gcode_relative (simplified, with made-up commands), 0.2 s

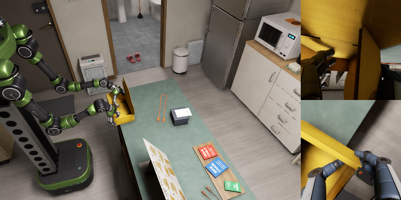R 572 -186 874, 11 -9 -99, -73 -68 -2, 16, tips 0 -18 140, 12 16 143, -12 14 143. L 655 2 864, 22 -76 -61, 95 30 -3, 78, tips 0 51 145, 12 -46 145, -12 -43 147. Base. Camera 598 -1238 2064, 17 70 -69, 97 -25 -2

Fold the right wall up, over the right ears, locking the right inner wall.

T1 G91 G1 X1.3 Y0.3 Z1.1 A0.0 B0.0 C0.0 S1.5
T2 G91 G1 X0.0 Y0.0 Z0.0 A0.0 B0.0 C0.0 S63.8
T2 M100 (thumb) 0.0 3.9 -0.2
T2 M100 (index) 0.0 -2.2 -0.9
T2 M100 (middle) 0.0 -1.7 0.0
